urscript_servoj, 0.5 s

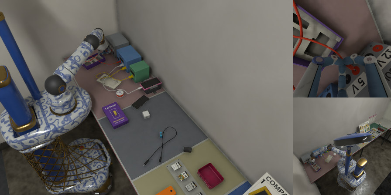R joints -25 71 45 62 -53 46 54, 525 501 39, 17 28 -95, 93 27 25, 0, tips 0 -2 132, 8 7 132, -8 4 131. Torso joints 550. Base. Camera 26 -1039 1180, 35 59 -73, 86 -51 0
servoj([-0.4303, 1.2358, 0.7874, 1.0798, -0.9182, 0.7972, 0.9357])
rq_move(255)
set_thumb([0.000, -0.002, 0.132])
set_index([0.008, 0.007, 0.132])
set_middle([-0.008, 0.004, 0.131])
set_torso([0.550])
set_base([0.000, 0.000, 0.0000])

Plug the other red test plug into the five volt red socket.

servoj([-0.4331, 1.2635, 0.7870, 1.0395, -0.9144, 0.8018, 0.9089])
rq_move(245)
set_thumb([0.000, 0.011, 0.120])
set_index([-0.009, -0.006, 0.116])
set_middle([0.009, -0.006, 0.116])
